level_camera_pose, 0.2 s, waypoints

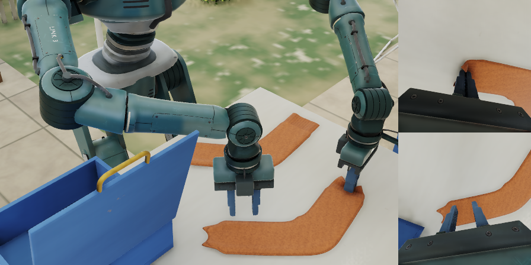R 90 719 693, 7 100 0, 100 -7 0, 34. L 336 754 798, -3 100 -6, -59 -6 -81, 3. Base. Camera 768, 0 61 80, 100 0 0
R523680423507600500600493500034 L584689449497600494441494419003 B500500500

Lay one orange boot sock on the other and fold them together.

L586687451497600496442495419002
